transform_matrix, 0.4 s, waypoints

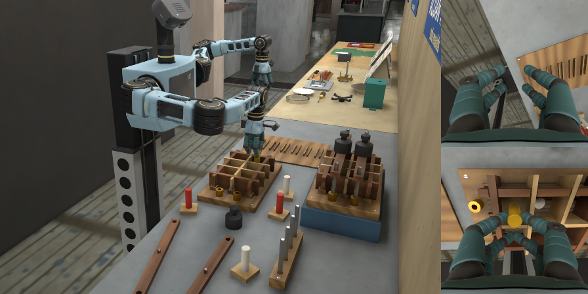R 394 32 99, -1 -3 -100, 1 -100 3, 14, tips 19 -15 130, 19 16 131, -19 4 127, -19 -6 127. L 272 498 217, 0 1 -100, 94 -35 0, 28, tips 18 22 131, 19 -22 131, -19 -22 131, -19 21 131. Base. Camera 797 -1253 693, -36 85 -39, 92 39 0
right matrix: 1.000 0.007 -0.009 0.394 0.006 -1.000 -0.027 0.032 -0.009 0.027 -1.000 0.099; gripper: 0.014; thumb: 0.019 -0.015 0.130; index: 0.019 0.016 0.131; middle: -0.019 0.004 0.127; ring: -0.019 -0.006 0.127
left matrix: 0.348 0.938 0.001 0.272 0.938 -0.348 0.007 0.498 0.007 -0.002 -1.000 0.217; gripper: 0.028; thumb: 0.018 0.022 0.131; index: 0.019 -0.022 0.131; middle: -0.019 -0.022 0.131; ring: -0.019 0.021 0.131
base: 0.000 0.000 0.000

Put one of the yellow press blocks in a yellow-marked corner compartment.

right matrix: 1.000 0.007 -0.008 0.394 0.006 -1.000 -0.027 0.032 -0.008 0.027 -1.000 0.091; gripper: 0.001; thumb: 0.019 -0.012 0.129; index: 0.019 0.011 0.129; middle: -0.019 0.002 0.125; ring: -0.019 -0.003 0.126
left matrix: 0.348 0.938 0.001 0.272 0.937 -0.348 0.008 0.499 0.007 -0.002 -1.000 0.217; thumb: 0.018 0.023 0.131; ring: -0.019 0.022 0.131
